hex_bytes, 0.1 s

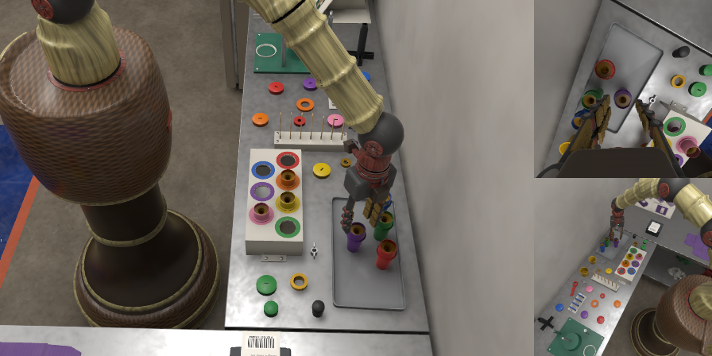R 201 973 658, 0 100 0, -90 0 -44, 50. Camera 1093, 0 78 62, 100 0 0

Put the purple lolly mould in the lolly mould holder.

80180081D8008008009E1
